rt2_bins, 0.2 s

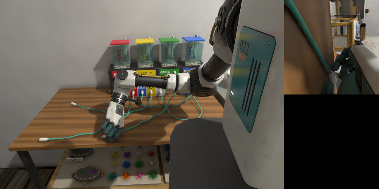R 408 -277 0, 57 35 -74, -52 85 0, 13, tips 17 27 106, 17 68 107, 6 44 74, -10 40 66, -21 39 60. Base. Camera 172 208 466, 15 -87 -48, -99 -15 -4

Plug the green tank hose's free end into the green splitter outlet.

0 128 128 128 128 128 128 229 129 131 129 128 124 128 128 128 128 128 128 128 128 128 128 128 128 128
